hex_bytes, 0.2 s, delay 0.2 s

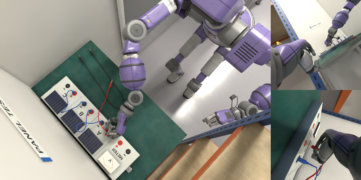R -151 1041 113, -91 37 -22, 25 5 -97, 1, tips 20 35 106, 19 55 108, 7 45 62, -10 43 55. L 326 1081 165, -77 57 -27, 54 82 18, 11, tips 18 -29 106, 18 -66 107, 6 -43 74, -10 -40 66. Base. Camera 1123, -1 96 29, 100 1 0

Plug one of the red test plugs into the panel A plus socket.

8127F57F182C7F3794FFF800800800800800800800800800800800800800800800800800800E25800800800800800800800800800800800800800800800
